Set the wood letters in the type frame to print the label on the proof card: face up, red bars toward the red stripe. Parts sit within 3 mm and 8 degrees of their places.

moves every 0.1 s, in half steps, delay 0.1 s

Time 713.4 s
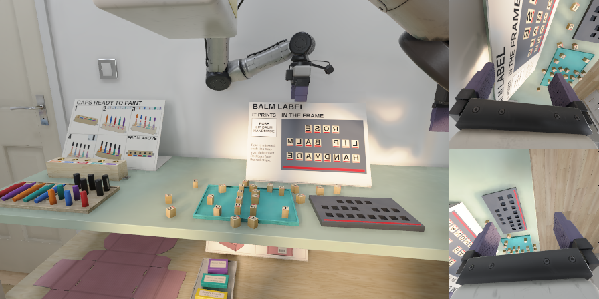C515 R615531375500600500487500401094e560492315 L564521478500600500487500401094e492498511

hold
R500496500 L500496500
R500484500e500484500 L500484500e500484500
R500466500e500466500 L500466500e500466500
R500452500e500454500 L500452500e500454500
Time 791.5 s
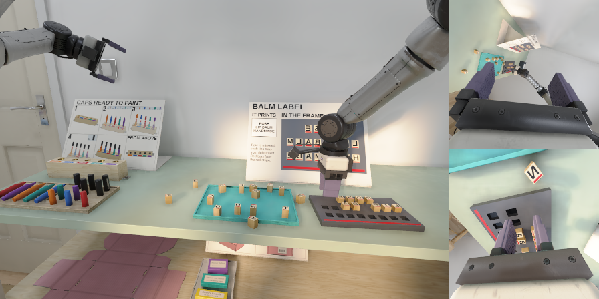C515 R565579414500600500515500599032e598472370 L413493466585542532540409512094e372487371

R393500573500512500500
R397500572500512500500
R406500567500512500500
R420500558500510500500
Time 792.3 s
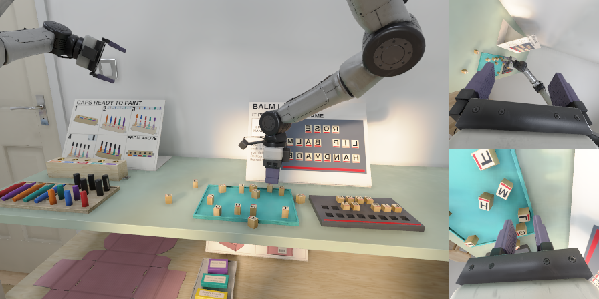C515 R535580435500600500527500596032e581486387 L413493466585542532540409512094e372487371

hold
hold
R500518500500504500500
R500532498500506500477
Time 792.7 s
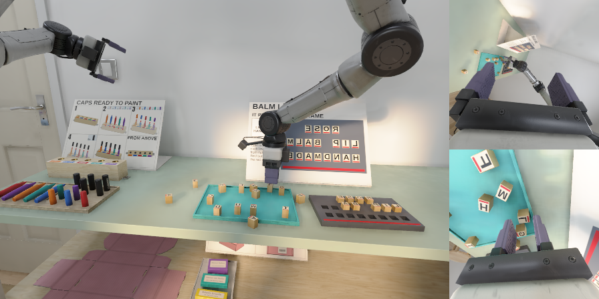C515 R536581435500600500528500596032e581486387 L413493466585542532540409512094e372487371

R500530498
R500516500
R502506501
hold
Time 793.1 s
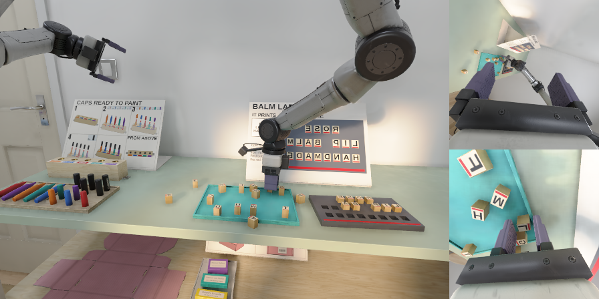C515 R536585435500600500529500596024e578488387 L413493466585542532540409512094e372487371

hold
R500500500500500500490
R500500500500500500491
R500500500500500500491
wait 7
R500476500
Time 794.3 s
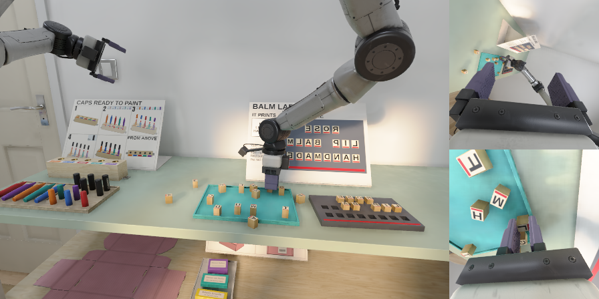C515 R536585435500600500529500596019e578488387 L413493466585542532540409512094e372487371

R500454500500502500500
R507450496500510500500
R510460491500522500500
R518478483498544500500
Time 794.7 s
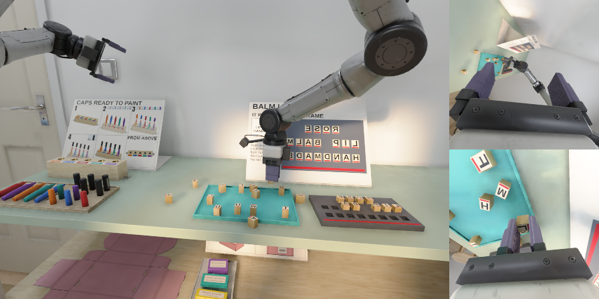C515 R536576434500600500536500593019e583485384 L413493466585542532540409512094e372487371

R529492476500566500500
R538500470500586500500
R543502464500596500500
R544502464500600500500
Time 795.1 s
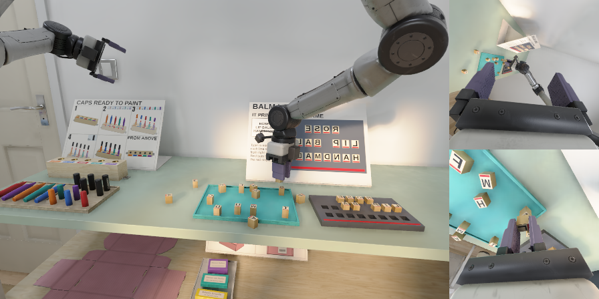C515 R544575428500600500581500559019e585485373 L413493466585542531540409512094e372487371

R544500464500602500500e506496441
R544500464500602500500e504494443
R545500466500602500500e500494444
R544502464500602500500
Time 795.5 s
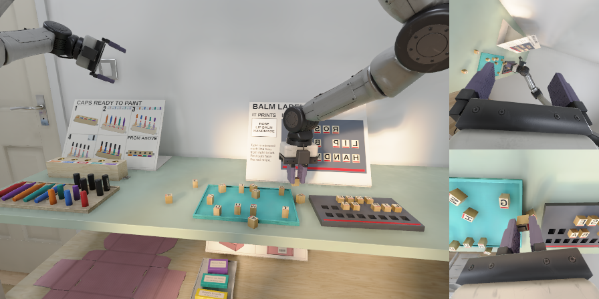C515 R553575421500600500599500489019e585484360 L413493466585542531540409512094e372487371

R543500464500602500500
R544500464500602500500
R545500466500602500500
R545504466500602500500
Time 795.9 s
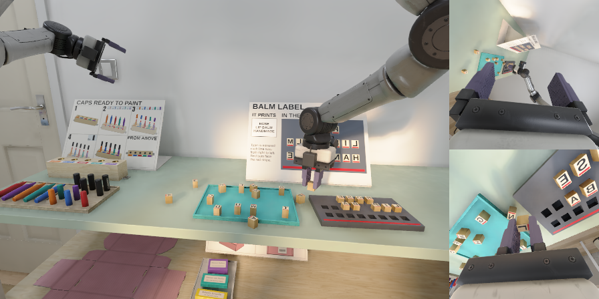C515 R562575413499600500566501425019e584483349 L413493466585542532540409512094e372487371

R543506464500600500500e487498456
R539512467500590500500e485500465
R534518473500578498500e482506471
R524518481500556500500
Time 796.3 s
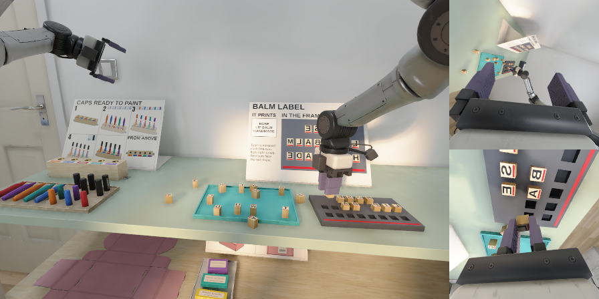C515 R571578407500600500507500400019e580484341 L413493466585542532540409512094e372487371

R514514488500534500500
R509506494500516500500
hold
hold
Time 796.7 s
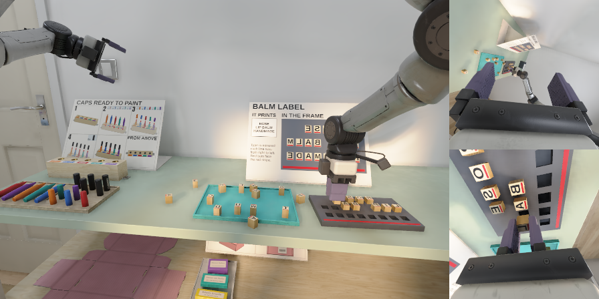C515 R572579405500600500491500400019e579484339 L413493466585542532540409512094e372487371

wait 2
R499510502
R497518503
R496522501
R500522500
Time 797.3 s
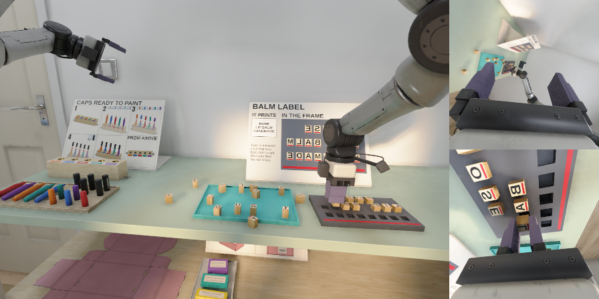C515 R572582405500600500491500400019e577486341 L413493466585542532540409512094e372487371

R502520500
R500516500
R500510500
R500504500
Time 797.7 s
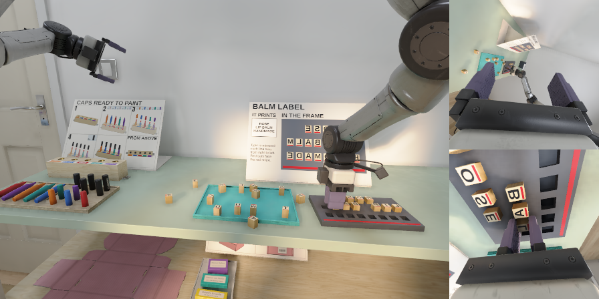C515 R572586405500600500491500400019e576488342 L413493466585542532540409512094e372487371

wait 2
R500500500500502498510
hold
R500500500500500500500
hold
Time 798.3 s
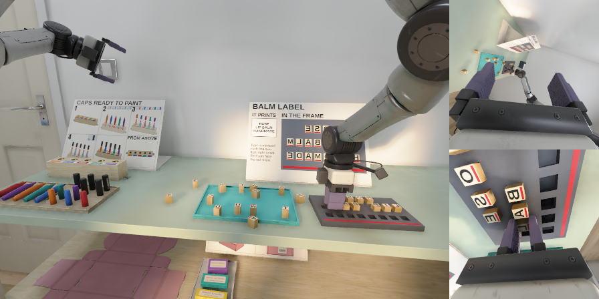C515 R572586405501600500490500400019e575488342 L413493466585542532540409512094e372487371

hold
hold
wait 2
R500478500
R498458500500500500503
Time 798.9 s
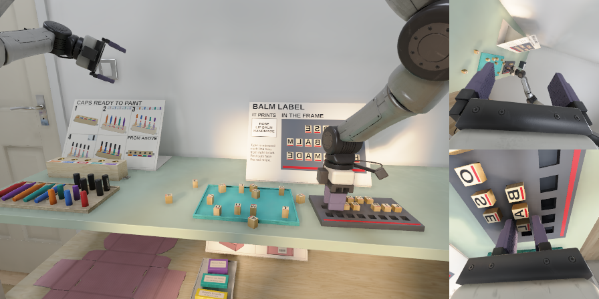C515 R572586405500600500491500400029e576487341 L413493466585542532540409512094e372487371

R487460499
R470478497500502500500
R440492493
R415500489500504500500
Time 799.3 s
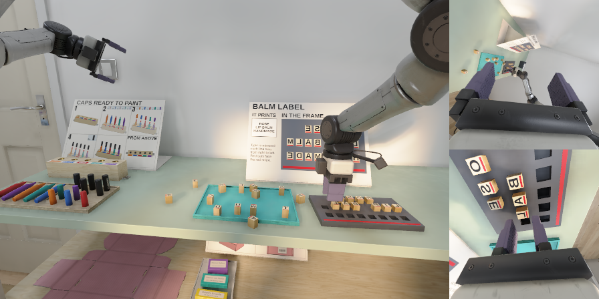C515 R568579405501600500490500401032e576486338 L413493466585542532540409512094e372487371

R389502487500506500500e451526486
R375502488500508500500e443530486
R373500487500506500500
R372500485500506502500
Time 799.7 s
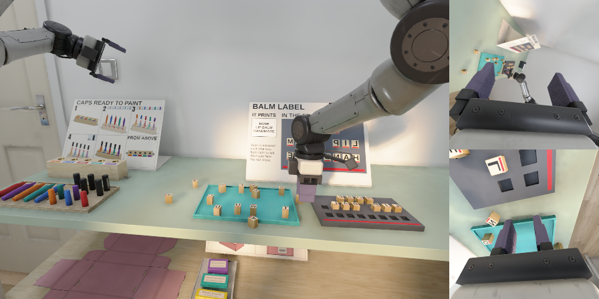C515 R545579403501600500486500401032e564492335 L413493466585542532540409512094e372487371

R383500486500506500500
R399500491500506500500
R428504494
R457508494e474508503
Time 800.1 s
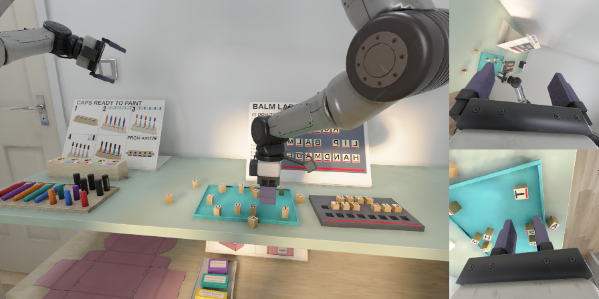C515 R522579400500600500482500402032e550497332 L413493466585542532540409512094e372487371

R483508496
hold
R500500500
hold
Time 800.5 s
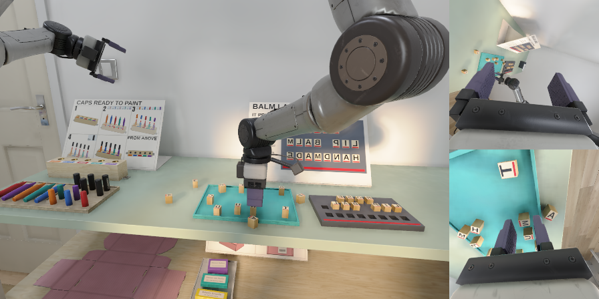C515 R518580400500600500482500402032e549497333 L413493466585542532540409512094e372487371

R500502500
R500518500500502500500
R499530502500502500477
R499528502
R500516502
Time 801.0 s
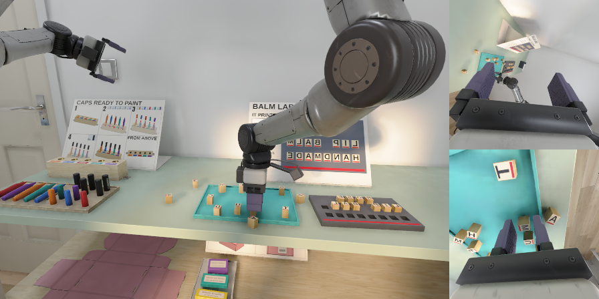C515 R518584400500600500481500402027e547499334 L413493466585542532540409512094e372487371

hold
R500502500
R500502500500500500490
R500502500500500500491
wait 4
R500478500
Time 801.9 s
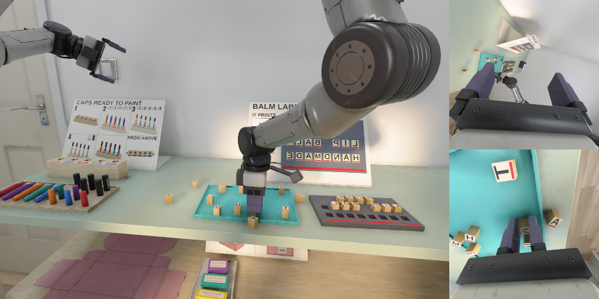C515 R518585400500600500481500402019e547499335 L413493466585542532540409512094e372487371

R500456500
R506450500500490500500e529488491
R513458501500478500500
R524474504500456500500
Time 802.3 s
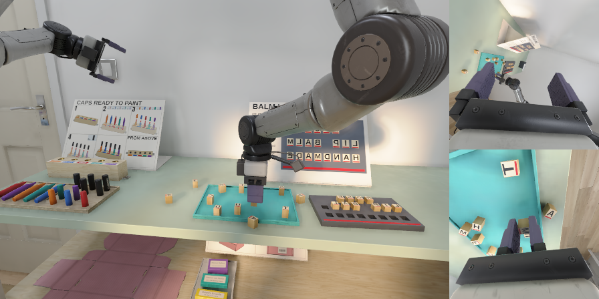C515 R519576400500600500488501401019e552497333 L413493466585542532540409512094e372487371

R532490504498436500500
R543500508500416500500
R550502508500406500500e586472546
R551500506500402500500
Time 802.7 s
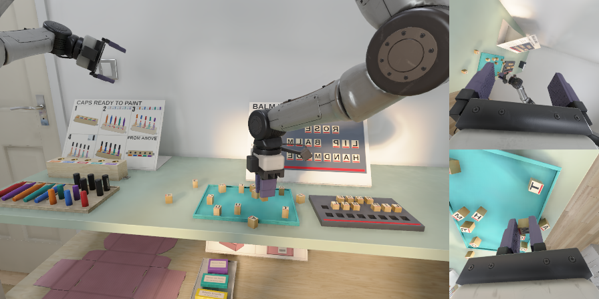C515 R527575401500600500543500410019e567492339 L413493466585542532540409512094e372487371

R551500506500402500500
R551500506498400500500
R551500508498400500500
R551500508500400500500
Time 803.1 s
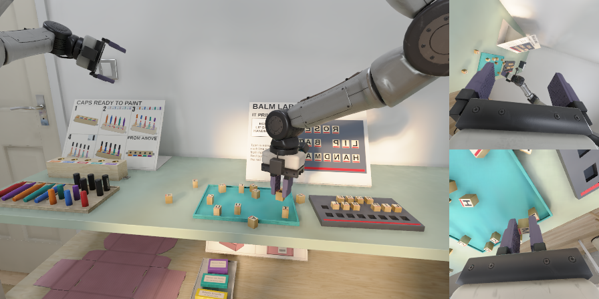C515 R538575402500600500591500459019e581485348 L413493466585542532540409512094e372487371

R551500506500400500500e554462542
R551500506500400500500
R552500509500400500500
R549500506500400500500
